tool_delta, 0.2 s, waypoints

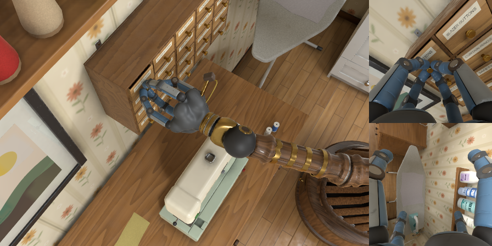R 788 679 1133, -67 74 -1, -28 -23 93, 195, tips 0 -110 179, 109 0 179, 0 109 179, -109 0 179. L -99 856 494, -82 6 56, 57 0 83, 10, tips 0 14 178, 16 0 178, 0 -16 178, -14 0 179. Camera 2272, 0 91 42, 100 0 0

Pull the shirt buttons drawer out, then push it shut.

R500499499500500500500 L499499478500500500490t500485491i480500488m500522487r522500486
